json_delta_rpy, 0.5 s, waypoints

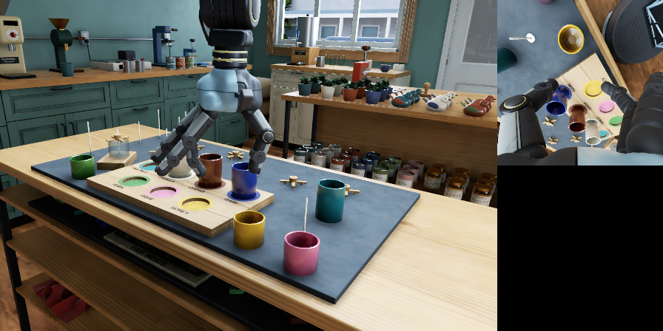R 519 -225 138, 0 1 -100, -79 62 1, 79, tips 0 -53 175, 30 121 160, 0 50 178, -30 125 157. Camera -6 -642 365, 77 54 -32, 58 -81 3

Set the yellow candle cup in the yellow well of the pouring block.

{"arm": {"position": {"x": -30.5, "y": -68.8, "z": -37.0}, "rotation": {"roll": -0.1, "pitch": 0.5, "yaw": 0.0}, "grip": 0.53, "thumb": {"thumb_x": 0.0, "thumb_y": -0.4, "thumb_z": 0.0}, "index": {"index_x": 0.0, "index_y": 2.5, "index_z": -2.6}, "middle": {"middle_x": 0.0, "middle_y": -0.1, "middle_z": 0.0}}}
